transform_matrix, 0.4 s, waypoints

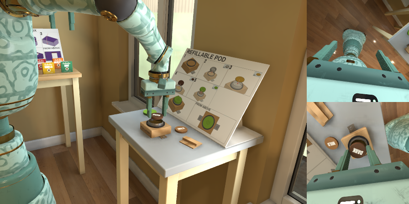R 288 -536 72, -1 0 -100, -77 64 1, 46. L 349 -6 339, 0 0 -100, 0 -100 0, 110. Base. Camera -412 -922 403, 82 47 -34, 51 -86 3
right matrix: -0.641 -0.767 -0.007 0.288 -0.767 0.641 0.004 -0.536 0.001 0.008 -1.000 0.072; gripper: 0.046
left matrix: 1.000 0.000 0.000 0.349 0.000 -1.000 0.000 -0.006 0.000 0.000 -1.000 0.339; gripper: 0.110
base: 0.000 0.000 0.000

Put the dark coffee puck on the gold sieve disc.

right matrix: -0.644 -0.765 -0.003 0.287 -0.765 0.644 0.000 -0.534 0.002 0.002 -1.000 0.058; gripper: 0.042
left matrix: 1.000 0.000 0.000 0.348 0.000 -1.000 0.000 -0.006 0.000 0.000 -1.000 0.339
base: 0.000 0.000 0.001
